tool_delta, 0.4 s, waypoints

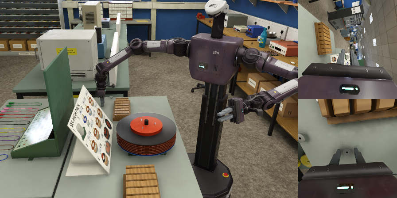R -327 839 1643, 0 100 0, 7 0 -100, 42. L 326 538 943, -85 7 -52, -19 -96 19, 16. Base. Camera 1680, 1 44 90, 100 -2 0

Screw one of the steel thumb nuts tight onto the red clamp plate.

R500500507500500500500 L500500500500500500500 B500500500
